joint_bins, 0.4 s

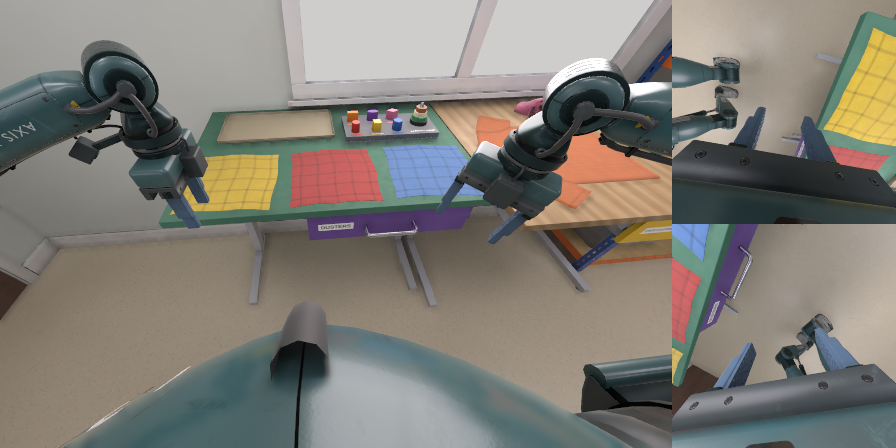R joints 98 73 -91 126 -82 85 -86, 368 -259 928, 7 15 -99, -64 -75 -16, 83. L joints 85 48 -75 107 -90 102 149, 440 203 932, 0 1 -100, 100 -1 0, 51. Torso joints 319. Base. Head -6 49. Camera 107 -8 1244, 66 -7 -75, -10 -100 0

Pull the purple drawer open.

118 132 126 124 117 108 177 173 128 128 128 128 128 128 128 118 128 128 128 128 128 128
